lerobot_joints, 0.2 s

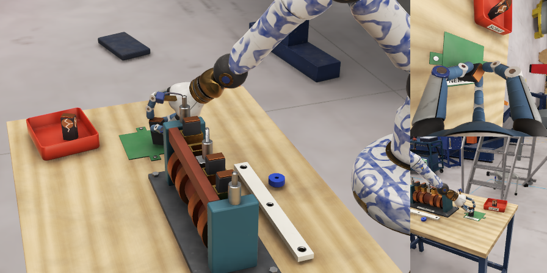R joints -3 36 -31 112 15 -10 71, 595 -292 65, 55 -52 -65, -35 -86 38, 20, tips 0 -20 145, 15 8 145, -14 9 145. Torso joints 496. Camera 897 1100 832, -25 -83 -50, -95 30 -1
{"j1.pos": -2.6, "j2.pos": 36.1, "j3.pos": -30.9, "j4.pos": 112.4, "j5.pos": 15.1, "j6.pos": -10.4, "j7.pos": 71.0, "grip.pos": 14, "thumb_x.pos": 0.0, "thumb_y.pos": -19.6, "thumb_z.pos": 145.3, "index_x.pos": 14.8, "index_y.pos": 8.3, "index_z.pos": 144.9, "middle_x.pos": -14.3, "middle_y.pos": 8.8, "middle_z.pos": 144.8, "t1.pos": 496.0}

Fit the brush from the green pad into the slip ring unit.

{"j1.pos": -3.3, "j2.pos": 33.4, "j3.pos": -32.0, "j4.pos": 112.7, "j5.pos": 14.4, "j6.pos": -8.7, "j7.pos": 69.6, "grip.pos": 3, "thumb_x.pos": 0.0, "thumb_y.pos": -14.1, "thumb_z.pos": 143.1, "index_x.pos": 8.1, "index_y.pos": 4.7, "index_z.pos": 141.8, "middle_x.pos": -7.3, "middle_y.pos": 2.8, "middle_z.pos": 140.8, "t1.pos": 496.1}
